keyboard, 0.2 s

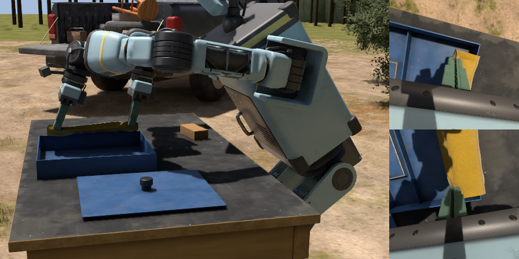R -178 332 1553, -23 97 -11, -26 5 96, 3. L -380 333 1502, -36 93 -9, -26 0 97, 2. Base. Camera 1223, 0 22 97, 100 -1 0

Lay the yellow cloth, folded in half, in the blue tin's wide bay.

R> d6 f24 s20 k1 z2 L> d6 f24 s20 x2
